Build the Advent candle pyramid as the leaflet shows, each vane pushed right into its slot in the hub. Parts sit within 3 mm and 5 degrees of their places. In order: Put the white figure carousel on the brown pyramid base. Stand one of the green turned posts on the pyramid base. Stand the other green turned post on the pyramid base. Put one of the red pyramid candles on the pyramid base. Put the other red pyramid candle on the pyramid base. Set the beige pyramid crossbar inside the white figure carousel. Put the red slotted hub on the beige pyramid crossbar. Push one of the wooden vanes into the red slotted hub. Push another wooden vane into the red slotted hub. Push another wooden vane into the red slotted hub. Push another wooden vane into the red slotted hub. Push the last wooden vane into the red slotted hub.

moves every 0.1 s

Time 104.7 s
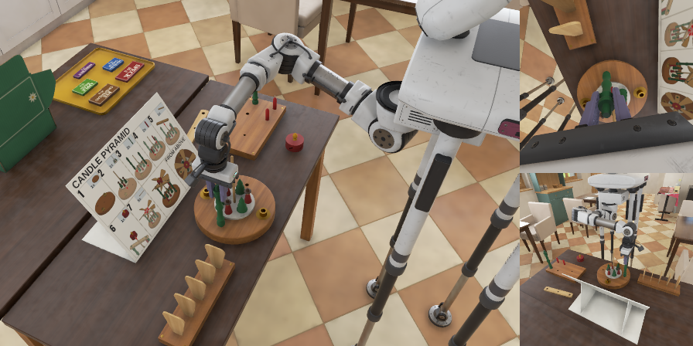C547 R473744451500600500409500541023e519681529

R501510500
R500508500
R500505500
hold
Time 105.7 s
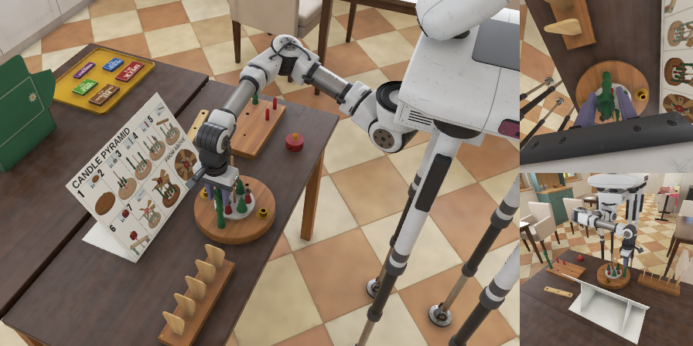C547 R473747451500600500409500541042e519682529

hold
hold
hold
R501497502
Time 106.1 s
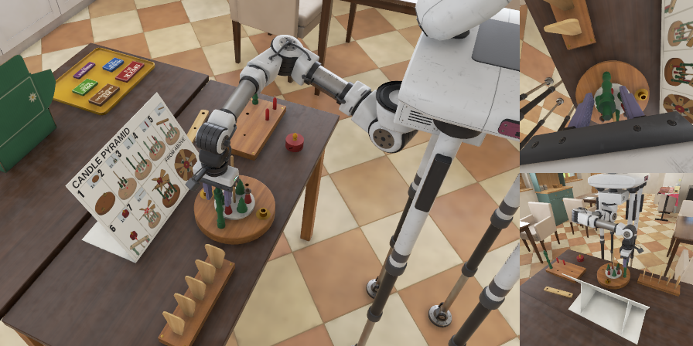C547 R473747451500600500409500541047e518682529

R502491504
R504481509
R507470515
R510462523
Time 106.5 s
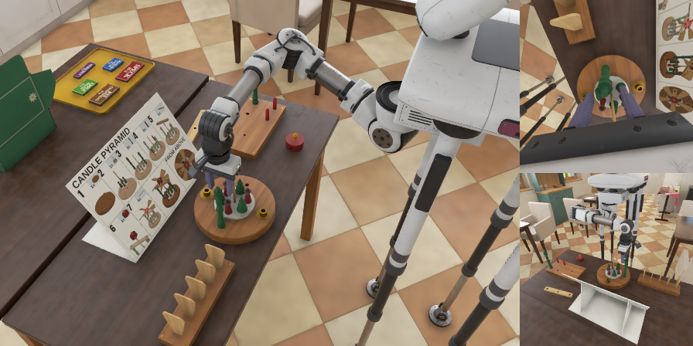C547 R476738455499600500409499541047e522679532

R513458531
R515461537
R517468543
R516477549
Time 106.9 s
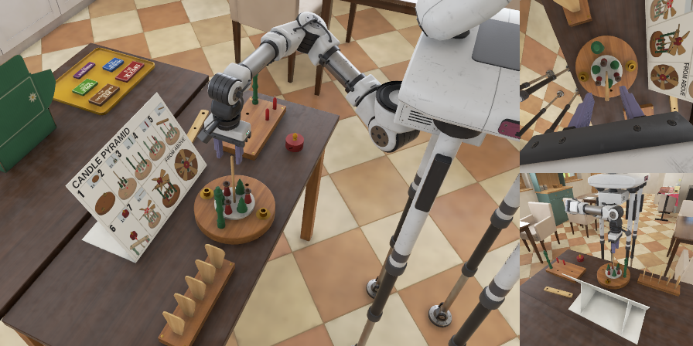C547 R482723471499600500409499540047e534672542

R515485553
R512493555
R510499556
R508503557
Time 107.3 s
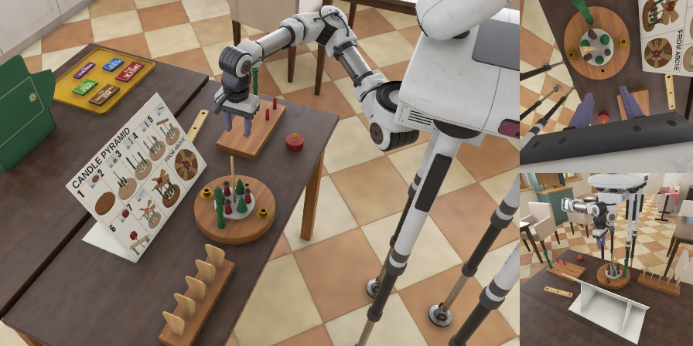C547 R487720494499600500409499541047e550674555

R506506557
R505508557
R503510556500500500500
R503511556
